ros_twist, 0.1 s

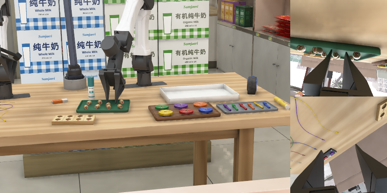R 339 -305 123, 48 1 -88, 48 83 27, 75. L 337 85 18, 63 -33 -70, 47 88 1, 30. Camera 2077 -316 496, -93 28 -25, 30 95 -2

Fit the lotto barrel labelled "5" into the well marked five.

right_twist: {linear: {x: 0.000, y: 0.000, z: 0.000}, angular: {x: 0.00, y: 0.00, z: 0.00}}
right_gripper: {position: 0.075}
left_twist: {linear: {x: 0.042, y: -0.045, z: 0.013}, angular: {x: -0.06, y: 0.00, z: -0.03}}
left_gripper: {position: 0.030}
